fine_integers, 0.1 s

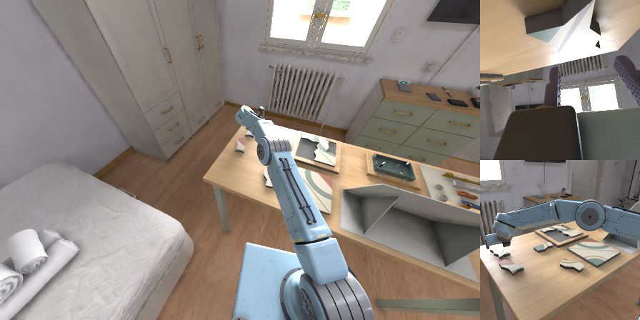R 821 274 53, 60 -24 -76, 37 93 0, 68. Base. Camera 16 201 660, 65 14 -75, 21 -98 0
82082,27366,5345,4618,24008,-1658,6808,0,0,0

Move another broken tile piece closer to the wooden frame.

82114,27218,4675,4646,24003,-1641,6808,13,18,-3
